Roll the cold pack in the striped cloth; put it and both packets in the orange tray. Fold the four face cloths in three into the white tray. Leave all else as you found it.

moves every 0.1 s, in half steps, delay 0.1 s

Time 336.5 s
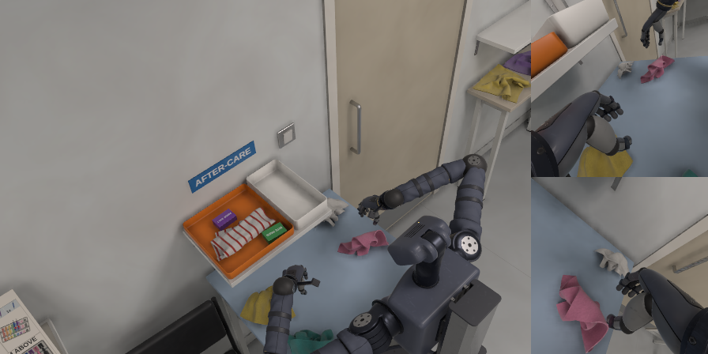C545 R558904570500600500437500578049t515515624i521579625m504579625r487580622l473582609e652840569 L488893491522597508495509401043t515482624i521424625m504424625r487423622l472421609e462869387

Re496484504 Le502474494
Re494482506 Le504472492
Re494480506 Le504470494
Re492478505 Le504468494
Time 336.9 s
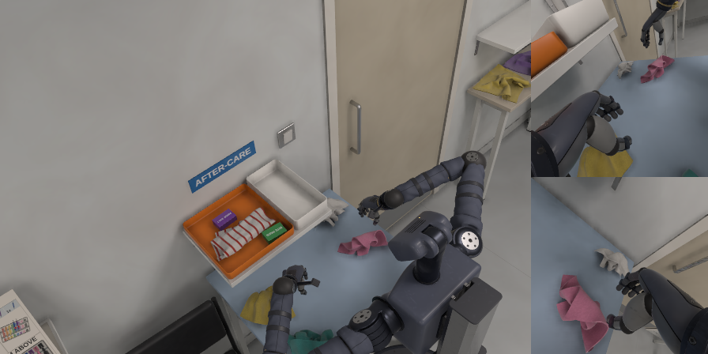C545 R558904570500600500437500578049t515515624i521579625m504579625r487580622l473582609e651836570 L488893491522597508495509401043t515482624i521424625m504424625r487423622l472421609e463864386

Re492480505 Le502468494
Re492480505 Le502468496
Re492482505 Le502472496
Re492482507 Le502472498
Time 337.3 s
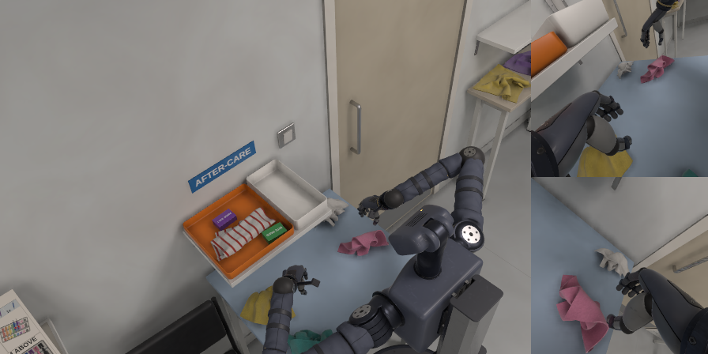C545 R558904570500600500437500578049t515515624i521579625m504579625r487580622l473582609e649831571 L488893491521597508495509401043t515482624i521424625m504424625r487423622l472421609e464857385

Re490478507 Le502468498
Re488476507 L500502500e502466498
R500502500e488476507 Le502466500
Re488478507 Le502468500
